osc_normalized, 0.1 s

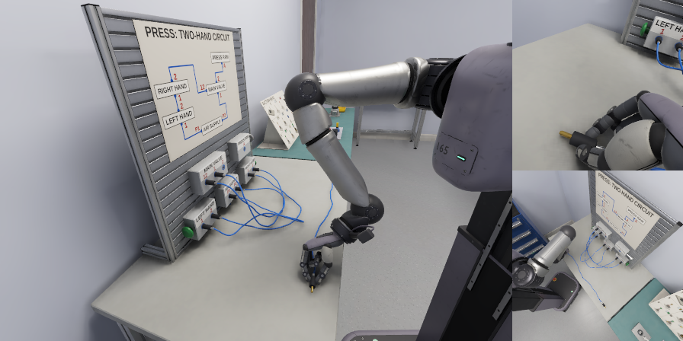R 353 7 11, 20 53 -82, 94 -35 -1, 1, tips 13 30 103, 14 50 104, 5 37 53, -8 36 47. Base. Camera 437 380 479, 6 -90 -44, -100 -3 -8

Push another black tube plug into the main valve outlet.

[0.028, -0.022, 0.073, -0.008, -0.030, -0.067, 1.00, -0.001, -0.014, 0.008, 0.000, 0.010, 0.006, 0.000, 0.000, 0.000, 0.000, 0.000, 0.000, 0.000, 0.000, 0.000]
